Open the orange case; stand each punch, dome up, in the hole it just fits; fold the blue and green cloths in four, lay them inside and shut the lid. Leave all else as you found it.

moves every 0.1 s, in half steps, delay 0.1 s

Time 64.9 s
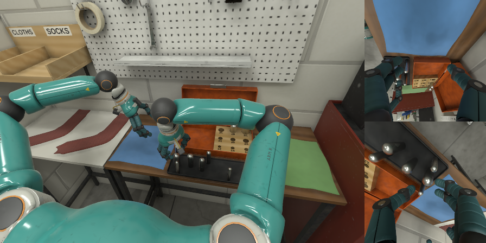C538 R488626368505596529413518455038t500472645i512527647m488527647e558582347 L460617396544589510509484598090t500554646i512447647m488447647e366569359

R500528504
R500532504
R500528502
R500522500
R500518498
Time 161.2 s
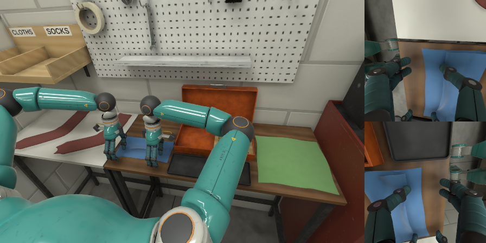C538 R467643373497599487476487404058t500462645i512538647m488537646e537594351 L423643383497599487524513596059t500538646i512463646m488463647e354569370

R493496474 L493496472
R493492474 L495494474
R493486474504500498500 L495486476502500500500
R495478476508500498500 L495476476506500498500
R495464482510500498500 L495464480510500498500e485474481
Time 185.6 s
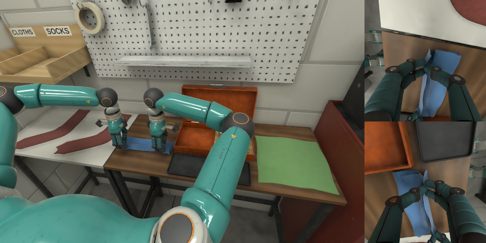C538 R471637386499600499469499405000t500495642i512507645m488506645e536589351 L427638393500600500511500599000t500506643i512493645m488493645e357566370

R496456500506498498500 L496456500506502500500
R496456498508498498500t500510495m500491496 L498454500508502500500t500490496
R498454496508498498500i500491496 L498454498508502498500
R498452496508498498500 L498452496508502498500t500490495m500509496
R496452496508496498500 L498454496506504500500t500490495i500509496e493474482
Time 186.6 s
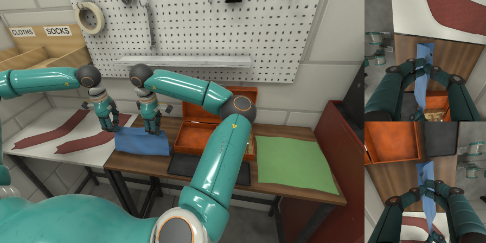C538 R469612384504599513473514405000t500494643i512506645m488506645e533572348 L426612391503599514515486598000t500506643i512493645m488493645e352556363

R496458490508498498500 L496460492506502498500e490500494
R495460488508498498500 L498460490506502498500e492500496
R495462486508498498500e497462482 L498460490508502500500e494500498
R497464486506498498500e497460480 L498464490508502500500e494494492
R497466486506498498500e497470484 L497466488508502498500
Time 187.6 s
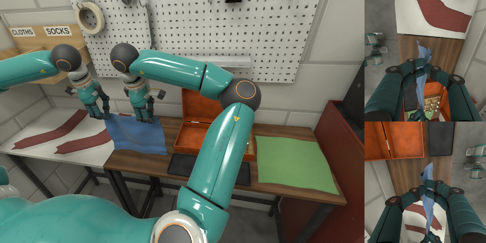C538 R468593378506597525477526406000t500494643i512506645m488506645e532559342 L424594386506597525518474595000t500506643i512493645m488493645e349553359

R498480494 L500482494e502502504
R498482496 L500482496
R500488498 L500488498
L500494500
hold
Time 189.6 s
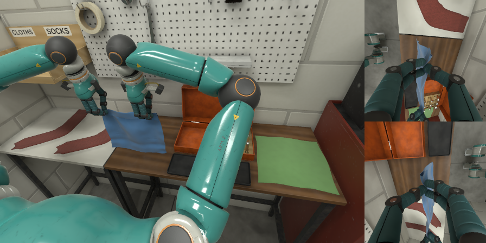C538 R467589377506597525477526406000t500494643i512506645m488506645e531556341 L424589385506597525518475595000t500506643i512493645m488493645e349553359

hold
hold
hold
hold
hold
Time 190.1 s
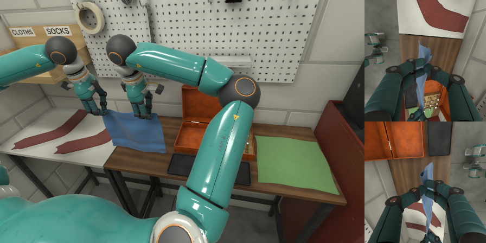C538 R467589377506597525477526406000t500494643i512506645m488506645e531556341 L424589385506597525518475595000t500506643i512493645m488493645e349553359

hold
hold
hold
hold
hold
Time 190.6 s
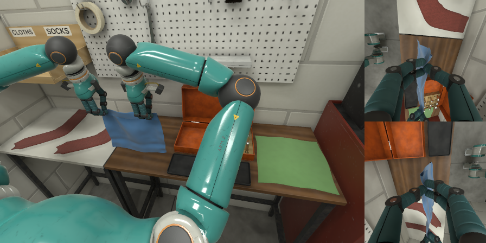C538 R467589377506597525477526406000t500494643i512506645m488506645e531556341 L424589385506597525518475595000t500506643i512493645m488493645e349553359

hold
hold
hold
hold
hold
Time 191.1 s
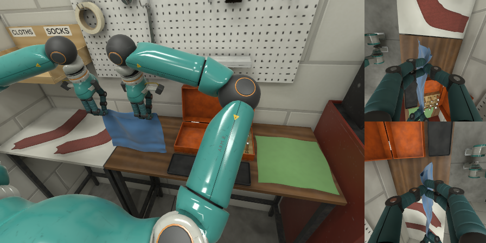C538 R467589377506597525477526406000t500494643i512506645m488506645e531556341 L424589385506597525518475595000t500506643i512493645m488493645e349553359

hold
hold
R500504504 L500504504
R500510508 L500510508
R503514514 L503514512
R505516518 L505516518
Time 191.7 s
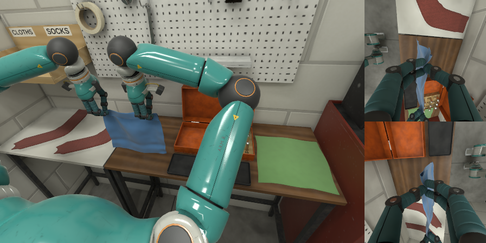C538 R467591378506597525477526406000t500494643i512506645m488506645e531557342 L424591387506597525518475595000t500506643i512493645m488493645e349554360

R505518524 L505518524502500500500
R505518528 L505520530
R506524532 L506524532
R506530536 L508530536
R508534536 L508534536
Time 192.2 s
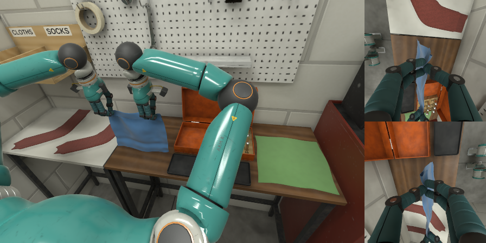C538 R469597386506597525477525406000t500494643i512506645m488506645e531562344 L426597395506597525518474595000t500506643i512493645m488493645e351558363

R508536536 L508536536
R506536536 L506536536
R508538536 L506538536
R508538534 L508538536
R508538536502500500500 L508538536
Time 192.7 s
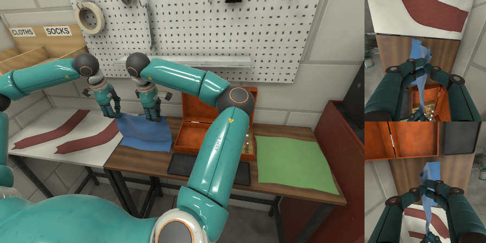C538 R471607396507597524477525406000t500494643i512506645m488506645e531568347 L428608405506597525518474595000t500506643i512493645m488493645e354563367

R506538536 L508538536
R506538534 L508538534e515512511
R508538534 L506538532
R508536532 L505534530
R505532528 L505532528
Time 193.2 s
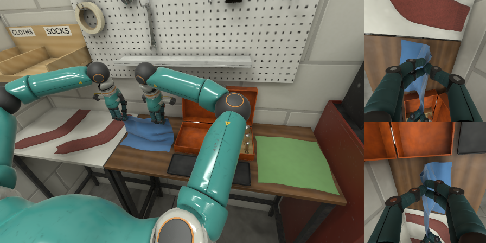C538 R473617406507597525477526406000t500494643i512506645m488506645e530574350 L430618414506597525518474595000t500506643i512493645m488493645e357567371

R503528522 L505528524
R503520516 L503520516
R502514510 L500514510
R500508504 L500508506
hold
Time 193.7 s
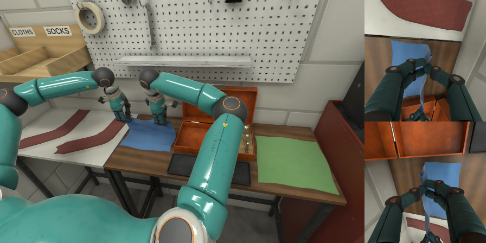C538 R474623409507597525477526406000t500494643i512506645m488506645e529577351 L430623418506597525518474595000t500506643i512493645m488493645e358570372

hold
hold
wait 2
R500512500498500502500 L500512500498500500500
R500524500496500502500 L500524500496500502500
R500528496492500502500 L500528496494500502500
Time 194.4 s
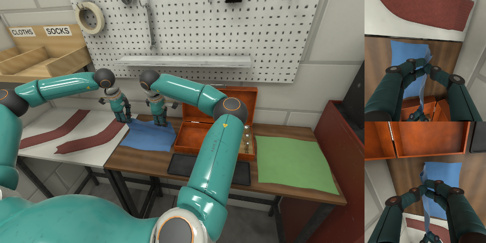C538 R474625409506597524477525406000t500494643i512506645m488506645e530578352 L430626418506597524518475595000t500506643i512493645m488493645e359571373

R497526488490500502500 L496526490492500502500
R495524482490500502500 L493526482488500503500
R493526480488500503500 L493526480486500503500
R493530478486500503500e498506502 L493530478486500503500
R495532478486500503500e500508502 L493532478486500503500
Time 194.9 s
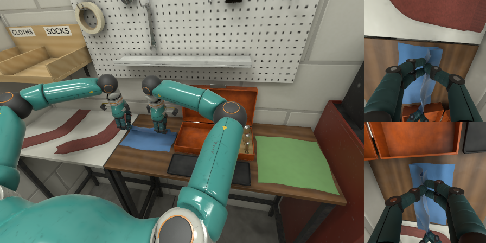C538 R472632405504599515476515404000t500494643i512506645m488506645e530581353 L429632414504599515518485597000t500506643i512493645m488493645e359574374

R495528478486500503500 L493530478486500505500
R495526480486500505500 L493526482488500505500
R495524484486500505500 L493524484486500503500
R495524486488500503500 L495524486486500503500
R496522492490500502500 L498522492490500502500
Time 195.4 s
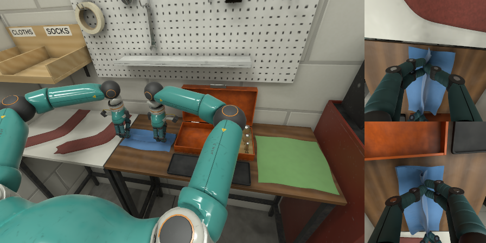C538 R471639400500600502476502403000t500494643i512506645m488506645e530585353 L427640409501600502519498598000t500506643i512493645m488493645e359577375

R500520498 L500518498494500502500
R502516502498500500500 L500516504e506500502
R500512506 L500514506
R500510506 L500508504
hold
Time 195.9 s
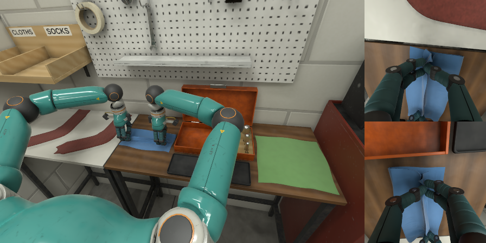C538 R471644400500600498476498403000t500494643i512506645m488506645e529588354 L427644409499600498519502598000t500505643i512493645m488493645e361579376

hold
hold
hold
R500502498502500500500 L500504500502500500500
R500506494 L500506500504500498500
R500508494502500500500 L498506498
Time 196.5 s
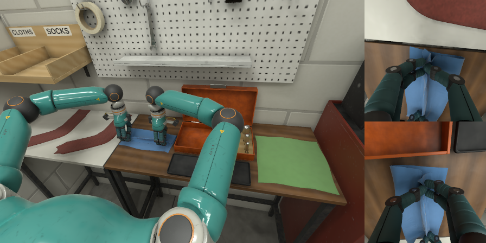C538 R471644400500600499476499403000t500494643i512506645m488506645e529588354 L427645409500600499519501598000t500506643i512493645m488493645e360579376

R500506494 L498504494m500509496
Rt500503498i500498498m500498498 Lt500497497i500503498m500503498
Rt500490502i500510501m500510501 Lt500510501i500491501m500491501
Rt500481503i500518502m500518502 Lt500519503i500483502m500483502
Rt500479503i500519502m500519502 Lt500521503i500481502m500481502
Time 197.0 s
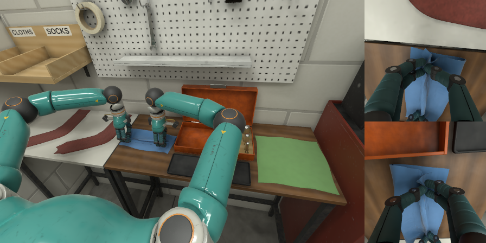C538 R471645399500600500476500403001t500491643i512509645m488510645e530588354 L427645408500600500519500598002t500510643i512491645m488490645e360579376

Rt500481502i500518502m500516501 L500502500t500517502i500482502m500488501
R500504500t500486501i500514501m500512501 Lt500512501i500485501m500493500
Rt500490500m500509500 Lt500508500i500488501
Rt500501500i500508500 Lt500505500m500497500
Rt500506499i500499500m500498500 Lt500498500i500501500m500501500
